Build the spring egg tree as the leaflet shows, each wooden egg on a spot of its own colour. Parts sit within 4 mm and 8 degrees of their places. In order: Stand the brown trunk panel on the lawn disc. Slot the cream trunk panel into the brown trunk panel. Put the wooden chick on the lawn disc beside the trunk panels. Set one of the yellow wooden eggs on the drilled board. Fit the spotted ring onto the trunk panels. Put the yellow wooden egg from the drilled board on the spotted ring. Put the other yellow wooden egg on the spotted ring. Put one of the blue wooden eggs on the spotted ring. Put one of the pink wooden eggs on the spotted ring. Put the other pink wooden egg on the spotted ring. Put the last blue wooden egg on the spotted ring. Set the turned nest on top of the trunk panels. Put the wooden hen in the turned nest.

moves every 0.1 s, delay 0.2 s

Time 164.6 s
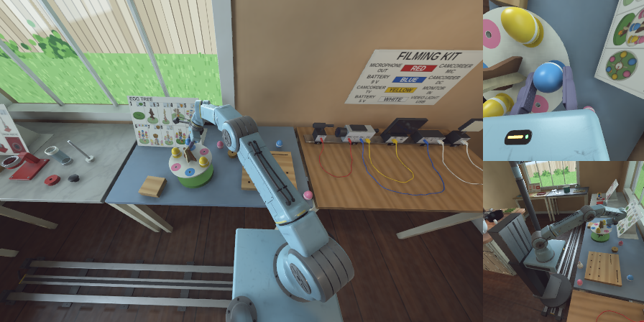C552 R426657400447583482469500595040e496591344 E502553

R500506499
R500507500
R500506500
R500503500
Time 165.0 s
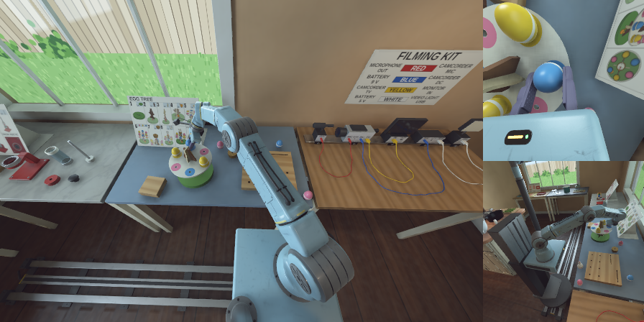C552 R426659400447583482468500595040e496592344 E502553

hold
hold
R500501500500499500512
hold
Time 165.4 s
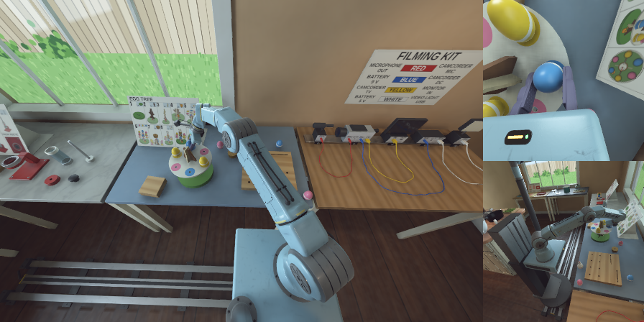C552 R426660400447583482469500595040e496593344 E502553

R500501500500500500500
hold
hold
hold
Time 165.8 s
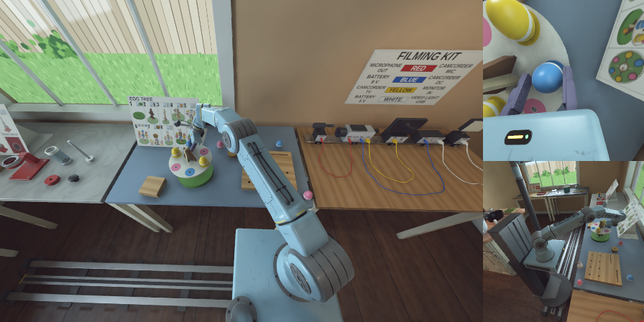C552 R426661400447583482468500595052e496594345 E502553

R500500502
R499498503
R499488502
R501477501500501500500
R505473503500504500500
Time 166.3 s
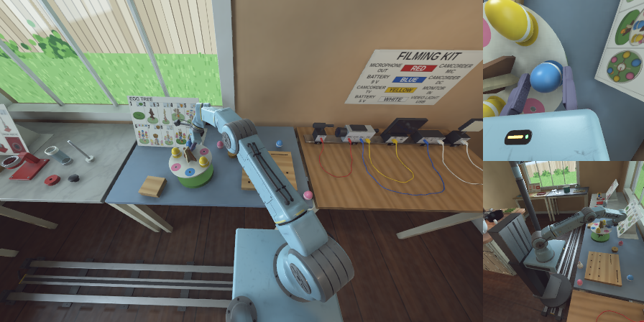C552 R426660401447583482468500595052e496594345 E502553

R511480507499508500500
R520489513499514500500
R528498518499520500500
R531504520499522500500
